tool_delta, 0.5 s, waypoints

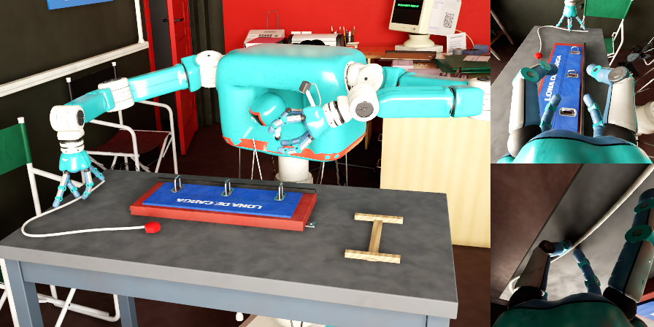R -474 565 1355, 1 100 -1, 92 -1 -40, 8, tips 0 -10 123, 96 0 108, 0 11 123, -93 0 111. L 65 394 1259, -90 39 18, -13 -65 75, 60, tips 0 37 123, 36 0 123, 0 -36 123, -36 0 123. Base. Camera 578, -2 34 94, 100 4 0

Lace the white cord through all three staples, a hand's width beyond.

R501499503500500500492t500517489i493500506m500475483r506500505 L500500500500500500501t500500500i499500499m500500500r500500500 B500500500
